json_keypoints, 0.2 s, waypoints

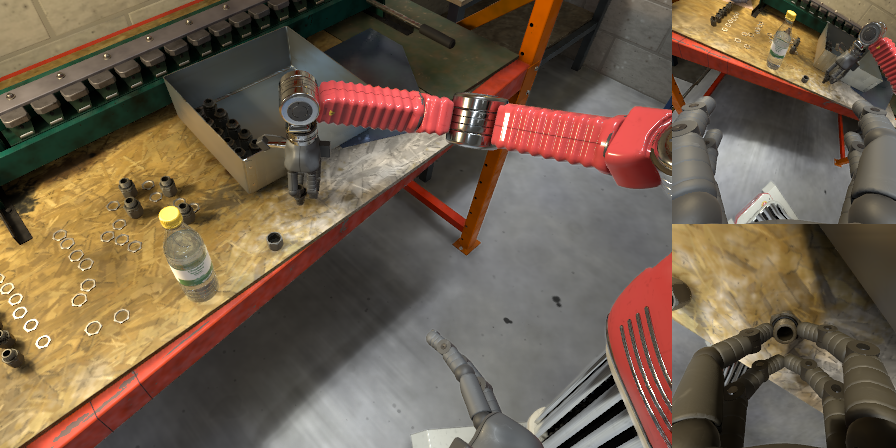R 554 -519 49, 0 0 -100, -18 -98 0, 20, tips 18 -16 146, 18 20 146, -18 6 146, -18 -6 146. L 452 25 296, 52 -70 -49, -63 -70 33, 126, tips 18 74 147, 18 -74 147, -18 -74 147, -18 74 147. Camera 532 183 816, -3 -62 -79, -100 7 -1
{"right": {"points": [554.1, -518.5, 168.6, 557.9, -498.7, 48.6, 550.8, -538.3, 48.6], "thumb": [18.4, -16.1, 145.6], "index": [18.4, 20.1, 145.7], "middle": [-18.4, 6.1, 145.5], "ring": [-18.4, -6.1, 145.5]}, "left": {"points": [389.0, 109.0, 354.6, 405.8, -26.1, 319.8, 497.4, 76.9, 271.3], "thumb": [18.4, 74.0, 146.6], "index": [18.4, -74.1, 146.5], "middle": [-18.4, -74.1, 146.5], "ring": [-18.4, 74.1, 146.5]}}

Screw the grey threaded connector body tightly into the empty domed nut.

{"right": {"points": [555.0, -518.5, 171.1, 557.4, -506.2, 51.2, 553.0, -530.9, 51.1], "thumb": [18.4, -12.0, 143.9], "index": [18.4, 13.3, 143.5], "middle": [-18.4, 0.4, 142.6], "ring": [-18.4, -0.4, 142.6]}, "left": {"points": [388.9, 108.9, 354.6, 405.8, -26.1, 319.8, 497.4, 76.8, 271.3]}}
